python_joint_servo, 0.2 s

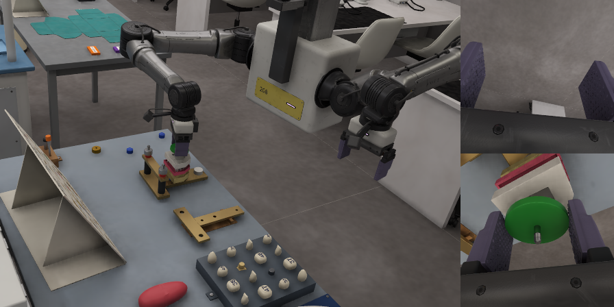R joints 93 30 -99 117 -92 82 -63, 427 -72 130, 1 0 -100, -49 -87 -1, 56. L joints 13 132 -13 117 128 -76 12, 333 474 346, 0 0 -100, 0 -100 0, 94. Torso joints 339. Base. Camera 1303 960 948, -62 -58 -52, -73 67 13
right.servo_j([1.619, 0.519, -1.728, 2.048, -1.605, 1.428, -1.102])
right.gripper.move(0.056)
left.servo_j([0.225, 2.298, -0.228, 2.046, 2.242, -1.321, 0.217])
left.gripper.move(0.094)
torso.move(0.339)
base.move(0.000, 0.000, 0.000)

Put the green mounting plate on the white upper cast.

right.servo_j([1.603, 0.526, -1.722, 2.033, -1.584, 1.417, -1.066])
right.gripper.move(0.046)
